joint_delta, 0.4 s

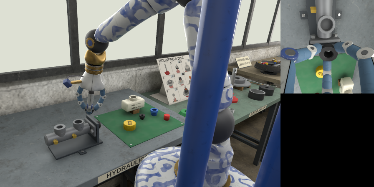R joints -24 11 14 114 -6 44 56, 408 252 965, 16 9 -98, 95 -27 13, 28, tips 0 -19 146, 20 11 146, -20 11 146. Torso joints 485. Camera -314 388 1315, 84 -39 -37, -40 -91 5

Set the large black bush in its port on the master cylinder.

R450611513353488641557486t500517491i478488487m523489487
